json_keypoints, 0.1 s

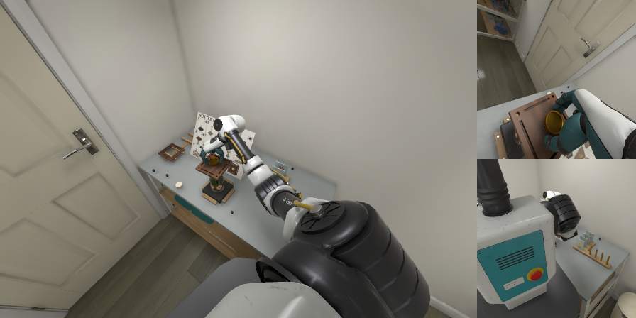R 548 -333 972, 0 -1 -100, 66 75 -1, 52, tips 15 13 124, 23 80 125, 6 80 125, -10 40 66, -21 39 60. Base. Head -41 46. Camera 52 -59 1559, 52 -46 -72, -66 -75 0
{"arm": {"points": [547.5, -331.6, 1091.6, 523.8, -360.0, 971.9, 571.2, -305.5, 971.4], "thumb": [14.9, 13.0, 124.5], "index": [23.3, 80.4, 125.2], "middle": [6.1, 80.2, 125.2], "ring": [-9.8, 40.3, 66.0], "little": [-21.2, 38.9, 59.7]}, "base": [0.0, 0.0, 0.000], "head": [-0.718, 0.802]}

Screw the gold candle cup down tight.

{"arm": {"points": [549.3, -332.0, 1092.5, 538.4, -367.1, 972.7, 559.1, -297.7, 972.4], "thumb": [15.1, 12.4, 124.4], "index": [23.3, 80.3, 125.2], "middle": [5.4, 80.6, 125.1], "ring": [-9.9, 40.1, 65.7], "little": [-21.6, 39.5, 59.1]}, "base": [0.0, 0.2, 0.000]}
